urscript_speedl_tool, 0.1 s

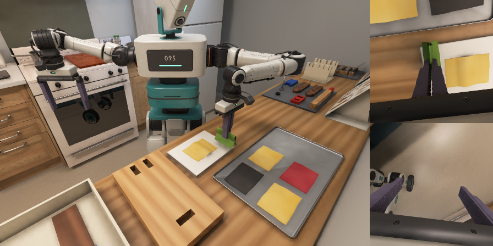R -481 368 698, 0 100 0, -100 0 2, 128. L 172 484 649, 1 100 0, -74 0 -67, 4. Base. Camera 565, -1 55 84, 100 1 0

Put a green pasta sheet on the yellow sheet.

speedl(in_tool([0.000, 0.000, 0.000, 0.00, 0.00, 0.00]), a=5) # right
rq_move(0) # right
speedl(in_tool([-0.102, 0.164, 0.000, 0.04, -0.03, -0.05]), a=5) # left
rq_move(242) # left
set_base([0.000, 0.000, 0.00])
